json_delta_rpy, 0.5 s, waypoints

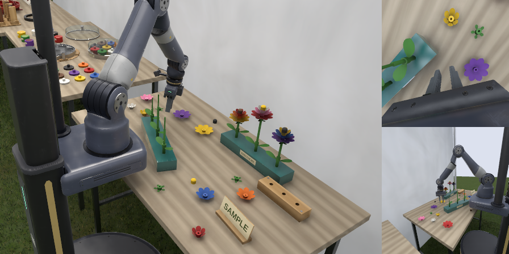R 445 229 87, -9 10 -99, 71 71 0, 23. Base. Camera -359 -1013 876, 52 69 -51, 82 -57 6

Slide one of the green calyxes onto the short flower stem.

{"arm": {"position": {"x": 32.3, "y": 137.3, "z": -30.6}, "rotation": {"roll": -5.2, "pitch": -5.6, "yaw": 18.0}}, "base": {"forward": 0.1, "left": 0.0, "turn_left": 0.0}}
